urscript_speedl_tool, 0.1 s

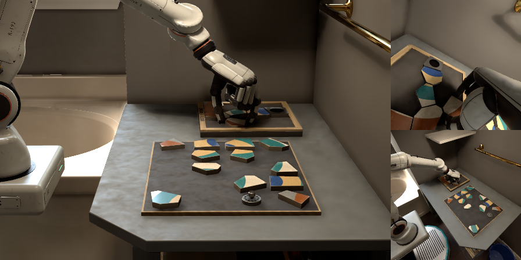R 110 495 1589, 1 100 0, 97 -1 -23, 33, tips 20 30 177, 21 104 178, 9 64 89, -14 61 79, -31 60 72. Base. Camera 535, 0 32 95, 100 0 0

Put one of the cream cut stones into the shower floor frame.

speedl(in_tool([0.000, 0.000, 0.000, 0.00, 0.00, 0.00]), a=5)
rq_move(185)
set_thumb([0.000, 0.000, 0.000])
set_index([0.000, 0.000, 0.000])
set_middle([0.000, -0.004, 0.027])
set_ring([0.001, -0.002, 0.022])
set_little([0.000, -0.006, 0.020])
set_base([0.000, 0.000, 0.00])
